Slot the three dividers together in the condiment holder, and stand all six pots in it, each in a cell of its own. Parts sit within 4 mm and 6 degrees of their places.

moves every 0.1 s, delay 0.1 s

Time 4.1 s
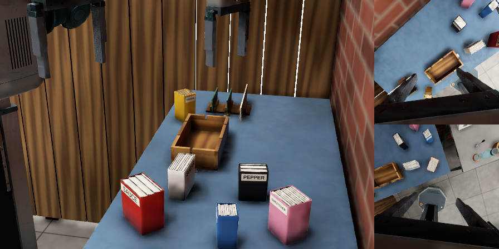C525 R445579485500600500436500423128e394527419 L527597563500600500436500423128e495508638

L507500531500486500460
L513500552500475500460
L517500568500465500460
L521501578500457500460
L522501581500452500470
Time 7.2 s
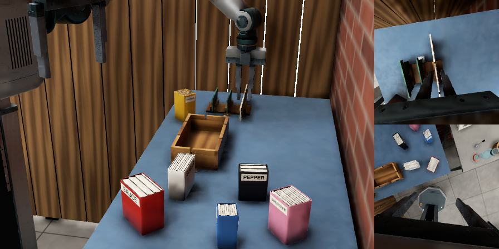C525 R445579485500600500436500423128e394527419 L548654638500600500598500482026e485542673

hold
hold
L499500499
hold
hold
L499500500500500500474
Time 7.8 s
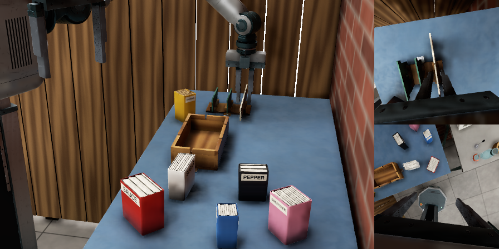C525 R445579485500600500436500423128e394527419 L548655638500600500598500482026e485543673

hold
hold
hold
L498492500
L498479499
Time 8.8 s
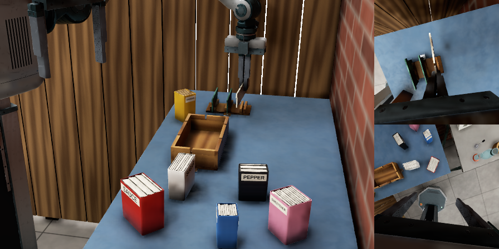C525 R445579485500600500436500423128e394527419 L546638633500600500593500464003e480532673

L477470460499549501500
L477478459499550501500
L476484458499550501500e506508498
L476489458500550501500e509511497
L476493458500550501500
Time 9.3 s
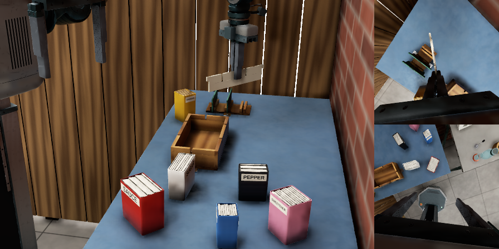C525 R445579485500600500436500423128e394527419 L537627617499600500548500412003e481533673

L477495459499551501500
L477497459499550501500
L477498460500550501500e519526492
L478500461500549501500e521517486
L478501461500549501500e521499478
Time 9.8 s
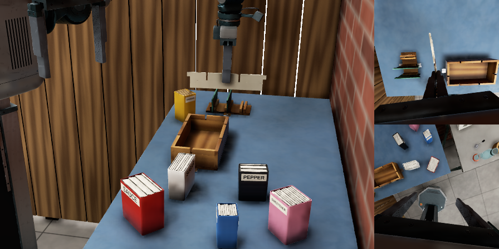C525 R445579485500600500436500423128e394527419 L528625600498600501478501402003e488542670

L478502460500549501500e520482472
L477503459500549501500e520472466
L476505457500550501500
L476508456500550501500
L475511455499550501500
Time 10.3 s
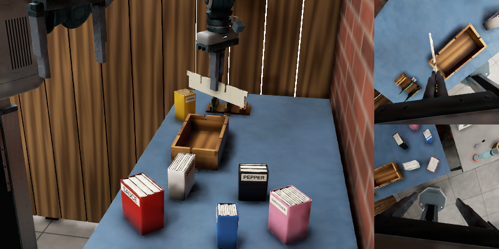C525 R445579485500600500436500423128e394527419 L520626584498600504420501440003e497531655

L476516455499549501500
L477524457499548501500
L480529463500543501500
L485531474500534500500
L491526485499522500500
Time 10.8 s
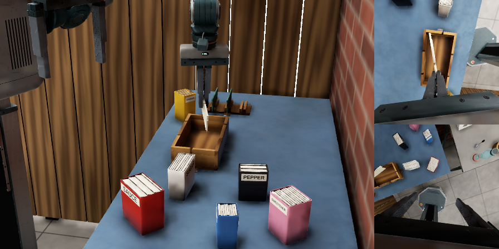C525 R445580485500600500436500423128e394527419 L511635566500600506400500504003e506525634

L495517494499511500500
hold
hold
hold
hold
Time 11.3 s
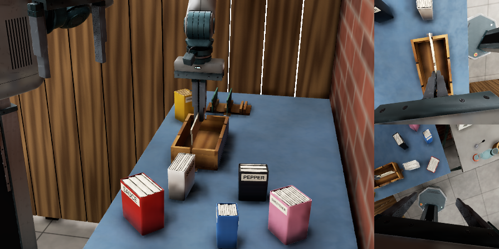C525 R445579485500600500436500423128e394527419 L509640564501600505402500518003e508527631

hold
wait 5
L498503500
L498506500
L498510501
L499513501
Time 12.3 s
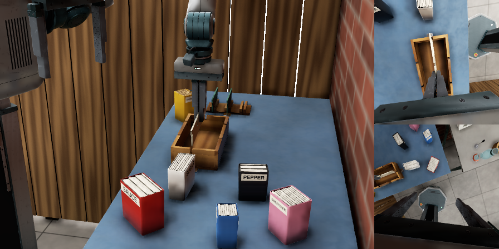C525 R445579485500600500436500423128e394527419 L509641564501600505402500518003e509527630

L499514501
L499512499
L498509497
L498506496499500500500
L498504496498500500500
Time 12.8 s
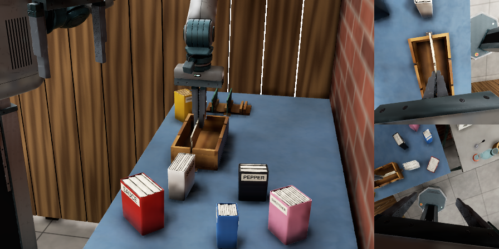C525 R445579485500600500436500423128e394527419 L509646564501600506402500518003e510528627

L498504497497500500500
L499507499496500501500
L499512500495500501500
L499517500
L499520500e505515502
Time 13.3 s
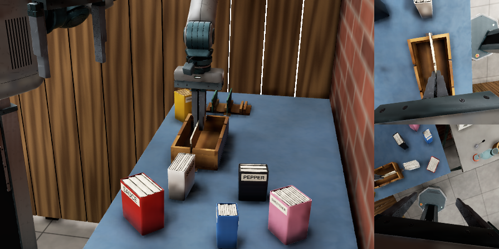C525 R445579485500600500436500423128e394527419 L509648563500600502402500518003e510531630

L499520500
L499518500
L498515500
L498511500
L499507500
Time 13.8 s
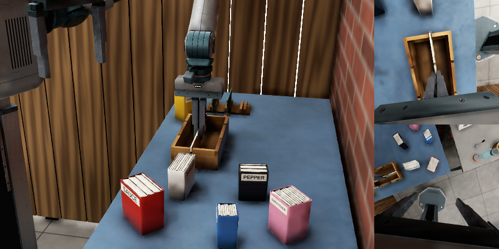C525 R445580485500600500436500423128e394527419 L509655563500600500402500518003e512535629

hold
hold
hold
L499504500500500500523
hold
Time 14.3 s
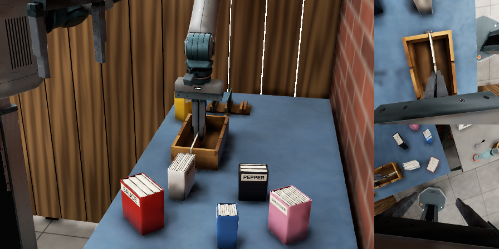C525 R444579485500600500436500423128e394527419 L509655563500600501402500518004e512535629

hold
hold
L498498500
L498486500
L499470501
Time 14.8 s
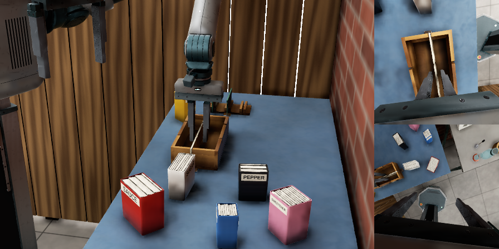C525 R445579485500600500436500423128e394527419 L509655563500600501402500518026e512535629

L501451504
L503440512
L509447531e471497557
L516463551
L517481556
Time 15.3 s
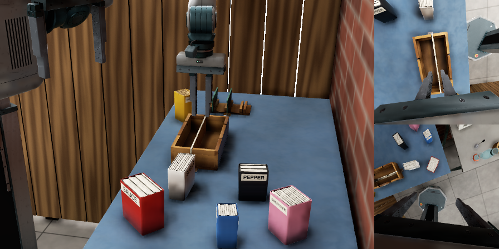C525 R444580485500600500436500423128e394527419 L511636569501600500402501518026e505529640

L515492549
L512497540
L511498536e480553539
L511499535e481577536
L510500533e482597528
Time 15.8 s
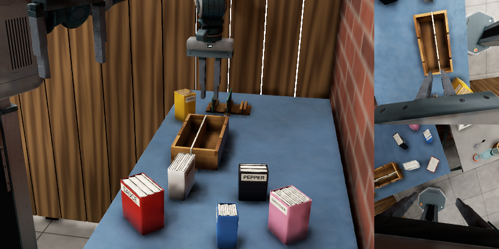C525 R445580485500600500436500423128e394528419 L518632589500600500402500518026e492554669

L509502532e483595517
L509502531e483575510
L509502532e483554507
L509501534e482542507
L514501546
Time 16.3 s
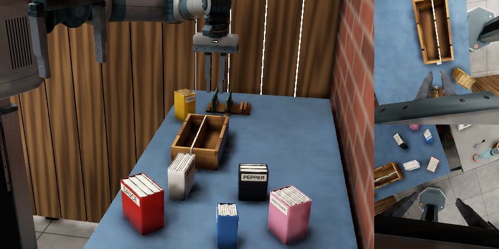C525 R445580485500600500436500423128e394527419 L522632601500600499402500519026e484586674

L520502561
L524506574e467540512
L525510580e467528514
L523516576e469509518
L520520568e472492522
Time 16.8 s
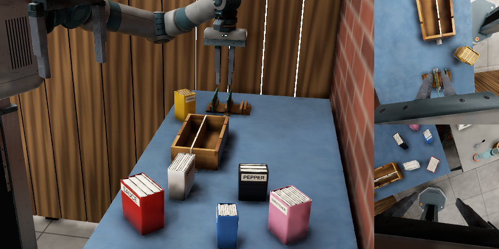C525 R445579485500600500436500423128e394527419 L532635628500600499402500519026e472601679

L515524551e478482521
L510525535e483482517
L505520519501500499500e490487510
hold
hold
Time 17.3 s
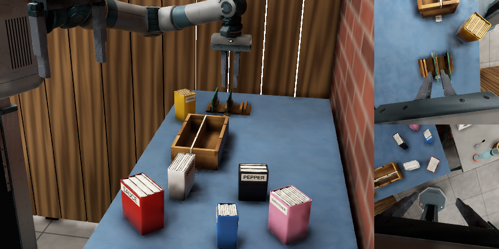C525 R445579485500600500436500423128e394527419 L536643642500600500402500518026e466596685

hold
hold
L499508501
L499517501
L499525501
L499528501
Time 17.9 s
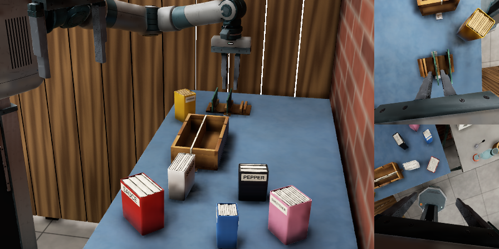C525 R445580485500600500436500423128e394527419 L536647643500600500402500518026e464597685

L499525500
L499520500
hold
L499506500
hold
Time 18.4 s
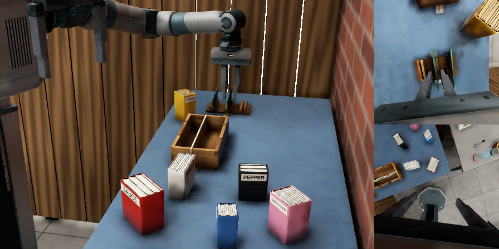C525 R445579485500600500436500423128e394527419 L536655643500600500402500518026e463598685

hold
hold
L499500500500500500474
hold
hold
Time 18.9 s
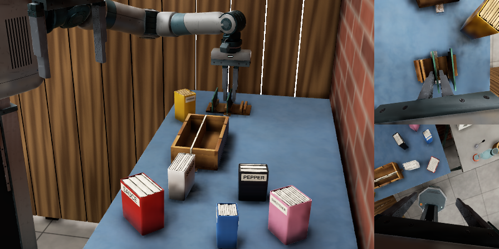C525 R445579485500600500436500423128e394527419 L536655643500600500402500518003e463598685

hold
L499497499
L499486499
L498472495500501500500
L493459480500508500500
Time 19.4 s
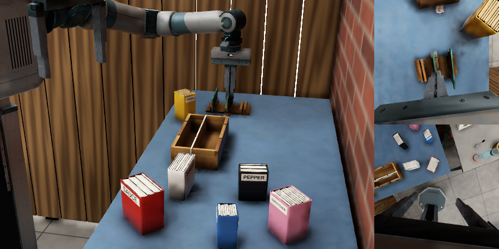C525 R445579485500600500436500423128e394527419 L536652643500600500402500518003e464598685

L488454462499518500500
L483460443499527500500
L480470431499534501500e532466490
L478482423498539502500e537459486
L476489420498542502500e542451480
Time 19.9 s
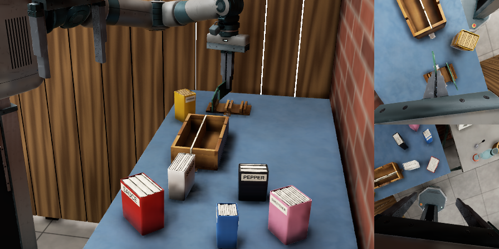C525 R445580485500600500436500423128e394527419 L531637621500600500415500553003e474587682

L475495418497544503500e545440475
L475498418497545503500
L475500418497545503500
L475501418498545503500
L475503419498543503500e550428428
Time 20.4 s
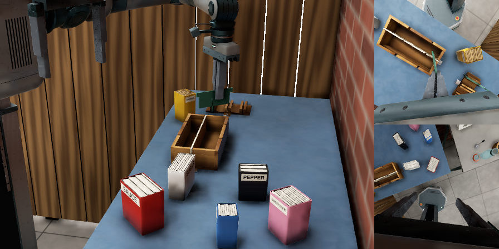C525 R445579485500600500436500423128e394527419 L522635587496600499463499593003e495558666

L475505420498541503500e546440420
L477507425498536503500e539451416
L480509433498531502500e530457420
L484512448499522502500
L489514463499515501500e514479450
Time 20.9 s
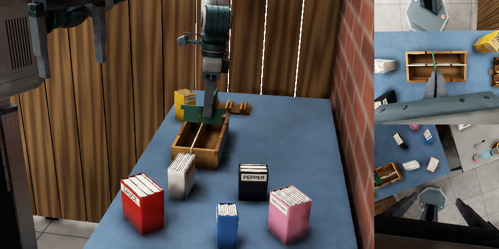C525 R445580485500600500436500423128e394527419 L514638558492600502511499599003e511536634

L493511478
hold
L498503497499501500500
hold
hold
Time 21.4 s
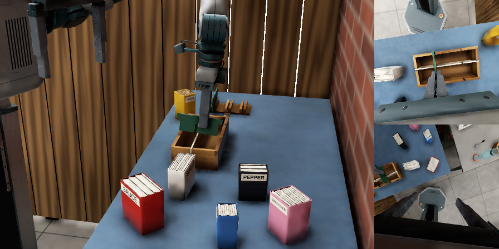C525 R445579485500600500436500423128e394527419 L512640553492600502518500598003e513534626

hold
L499500500
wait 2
L500503500e500496496
L500506500e500494494
L500510500e501495491
L499513500e502496490
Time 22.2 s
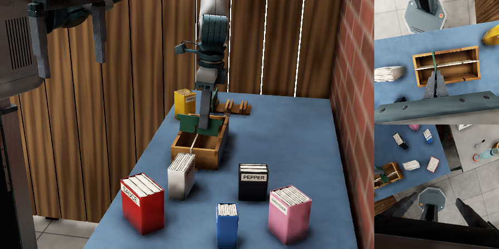C525 R445580485500600500436500423128e394527419 L512641553492600502518500598003e513533626

L499514501
L499512500
L501509500
L503506500
L503504500500500498500
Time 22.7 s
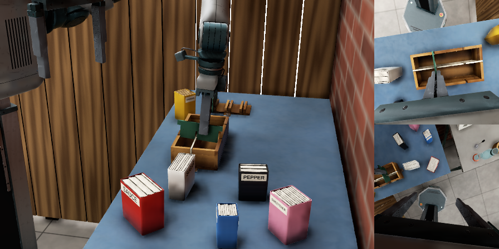C525 R445579485500600500436500423128e394527419 L512646553491600502518500598003e514533622

L502504500499500496500
L499507500499500493500
L498511500498500492500
L498516500499500494500
L498520500
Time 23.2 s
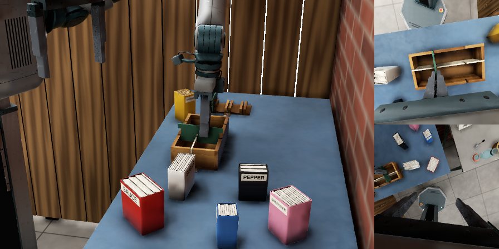C525 R444579485500600500436500423128e394527419 L513648553499600501518500598003e514533621

L498519500e504505490
L499517500e503502489
L499513500e502497488
L499511500e501494488
hold
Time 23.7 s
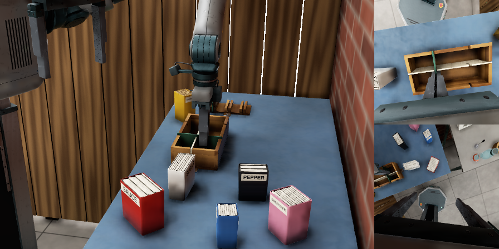C525 R445579485500600500436500423128e394527419 L513655553500600501518500598003e515533617

hold
hold
hold
L500504500500500500523
hold
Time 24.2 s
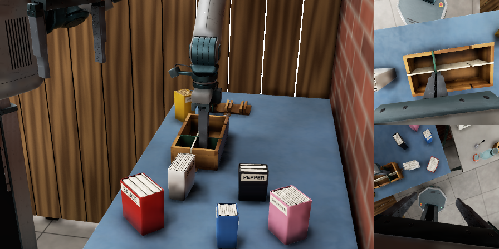C525 R444579485500600500436500423128e394527419 L512656553500600500518500598014e515532616

L499503500
hold
L498492501
L499480501
L499462501
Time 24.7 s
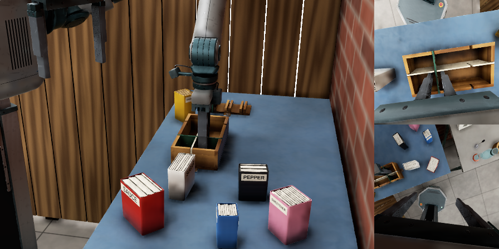C525 R445579485500600500436500423128e394527419 L513654553500600500518500598026e514531617

L499445501
L500441514500494500500
L503450536500484500500
L505467558500474500500
L507483571500468500500
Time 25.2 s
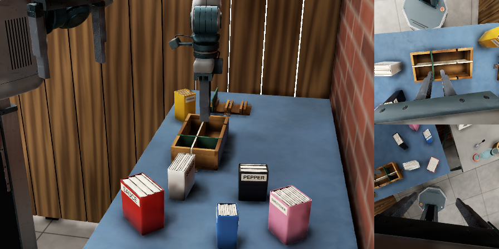C525 R444580485500600500436500423128e394527419 L514634562501600500504500600026e505524635

L507494568500468500500e470536579
L504500553501474500500
L503502537501481500500
L502502528502485500500
L502502525501487500500
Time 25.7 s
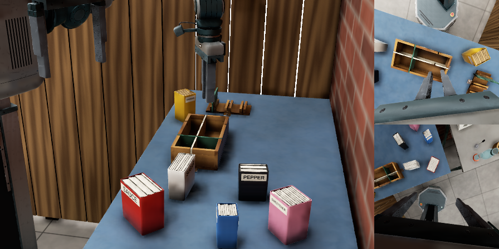C525 R445580485500600500436500423128e394527419 L516632583500600499470501595026e495537661

L501501524501487500500e488537526
L501501524501487500500e487537526
L502501523501487500500e487525521
L502501524501487500500e485499515
L502500525501486500500e483480512
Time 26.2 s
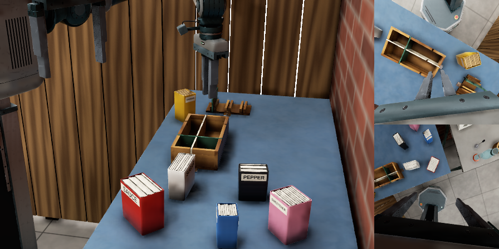C525 R445579485500600500436500423128e394527419 L517632592500600499453501588026e489549671

L501500527501486500500
L501500528500485500500
L502500528500485500500
L503500534500482500500
L505500549500474500500
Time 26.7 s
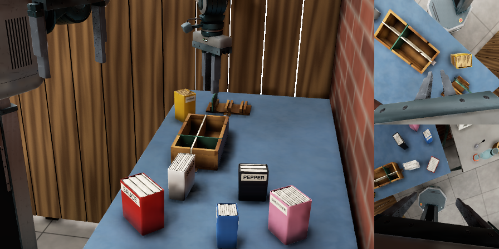C525 R445579485500600500436500423128e394527419 L519632604500600500435500576026e481535674

L507500565501466499500
L508501575500461499500
L507506575500462500500
L506517565500467500500
L505526550501474500500
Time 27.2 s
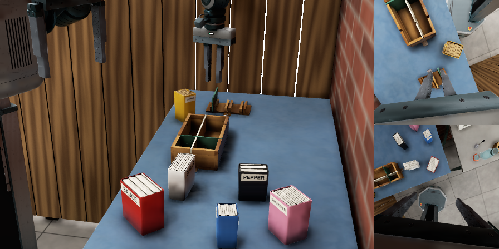C525 R444579485500600500436500423128e394527419 L522634631500600499406500535026e467521678

L503530532501482500500
L501526517501488500500
L499517507
hold
hold
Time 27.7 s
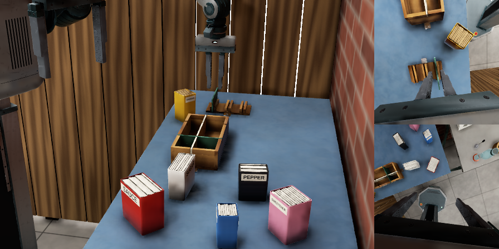C525 R445579485500600500436500423128e394527419 L523643640500600500402500518026e468524678

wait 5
L499500499
hold
hold
hold
L498508500
L499517500
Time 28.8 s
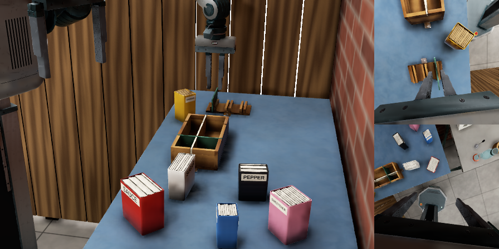C525 R445579485500600500436500423128e394527419 L523643639500600500402500518026e469524678

L499525500
L499528500500500499500
L499525500
L498520500
L499512500
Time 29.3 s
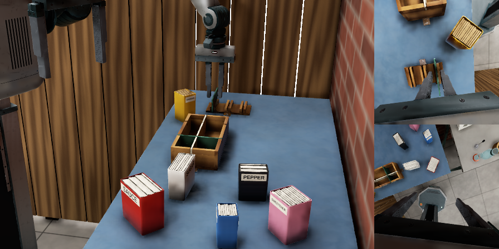C525 R445579485500600500436500423128e394527419 L523653639500600500402500518026e473529678

hold
hold
hold
hold
L498500500500500500474
hold
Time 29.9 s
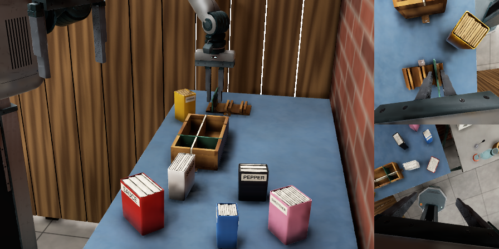C525 R445579485500600500436500423128e394527419 L523655639501600500402501518026e473530678

hold
L499500500
L499492500
L499478499
L499460494500495500500
